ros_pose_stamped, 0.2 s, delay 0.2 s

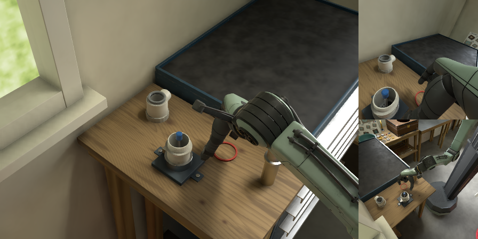R 559 269 81, 20 31 -93, 83 -55 0, 53, tips 20 5 149, 20 101 149, 8 52 90, -13 48 80. Camera 13 497 723, 68 -19 -71, -25 -97 2
pose: {position: {x: 0.5587, y: 0.2692, z: 0.0814}, orientation: {x: -0.865, y: -0.466, z: -0.166, w: 0.087}}
gripper: {position: 0.0529}
thumb: {thumb_x: 0.0196, thumb_y: 0.0046, thumb_z: 0.1488}
index: {index_x: 0.0197, index_y: 0.1010, index_z: 0.1486}
middle: {middle_x: 0.0080, middle_y: 0.0522, middle_z: 0.0899}
ring: {ring_x: -0.0133, ring_y: 0.0483, ring_z: 0.0798}

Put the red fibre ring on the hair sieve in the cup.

pose: {position: {x: 0.5563, y: 0.2078, z: 0.0413}, orientation: {x: -0.885, y: -0.459, z: -0.065, w: 0.036}}
gripper: {position: 0.0329}
thumb: {thumb_x: 0.0207, thumb_y: 0.0200, thumb_z: 0.1470}
index: {index_x: 0.0207, index_y: 0.0879, index_z: 0.1387}
middle: {middle_x: 0.0080, middle_y: 0.0522, middle_z: 0.0879}
ring: {ring_x: -0.0133, ring_y: 0.0483, ring_z: 0.0778}
